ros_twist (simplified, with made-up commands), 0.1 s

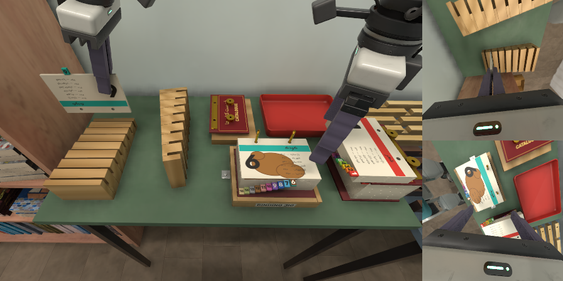R 397 -215 143, 0 0 -100, 85 -52 0, 111. L 512 227 170, 0 26 -96, -100 -1 -1, 5. Base. Head 0 50. Camera 147 0 421, 64 0 -77, 0 -100 0

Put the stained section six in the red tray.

right_twist: {linear: {x: -0.005, y: 0.140, z: -0.004}, angular: {x: -0.07, y: -0.01, z: 1.43}}
right_gripper: {position: 0.111}
left_twist: {linear: {x: 0.000, y: 0.000, z: 0.000}, angular: {x: 0.00, y: 0.00, z: 0.00}}
left_gripper: {position: 0.005}
cmd_vel: {linear: {x: 0.000, y: 0.000}, angular: {z: 0.00}}
head: {pan: 0.00, tilt: 0.00}
